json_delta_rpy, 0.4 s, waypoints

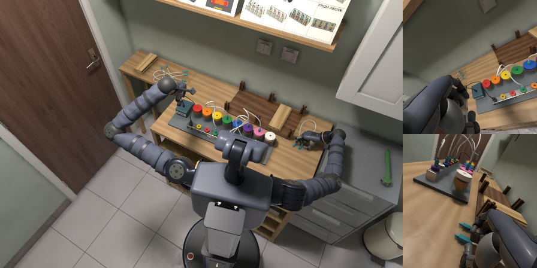R 564 -337 869, -12 27 -96, 37 91 20, 11, tips 17 29 106, 18 65 108, 6 44 74, -10 40 66, -22 39 59. L 420 321 1252, 0 1 -100, -100 0 0, 15, tips 17 -26 106, 17 -68 108, 7 -44 74, -10 -41 66, -21 -39 60. Base. Camera -403 -20 2204, 56 17 -81, 26 -97 -3

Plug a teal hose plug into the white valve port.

{"right": {"position": {"x": -5.9, "y": -8.6, "z": -9.7}, "rotation": {"roll": -3.0, "pitch": 1.0, "yaw": 0.0}, "thumb": {"thumb_x": -0.1, "thumb_y": -0.2, "thumb_z": 0.0}, "index": {"index_x": -0.2, "index_y": 0.1, "index_z": 0.0}, "middle": {"middle_x": 0.0, "middle_y": 0.0, "middle_z": 0.1}, "ring": {"ring_x": 0.0, "ring_y": 0.0, "ring_z": 0.1}, "little": {"little_x": 0.2, "little_y": 0.0, "little_z": 0.1}}, "left": {"position": {"x": 0.1, "y": 0.1, "z": -0.1}, "thumb": {"thumb_x": -0.2, "thumb_y": -0.3, "thumb_z": 0.1}, "index": {"index_x": -0.6, "index_y": 0.1, "index_z": -0.1}, "middle": {"middle_x": 0.0, "middle_y": 0.0, "middle_z": -0.1}, "ring": {"ring_x": -0.1, "ring_y": 0.5, "ring_z": -0.3}, "little": {"little_x": -0.1, "little_y": 0.3, "little_z": -0.5}}}
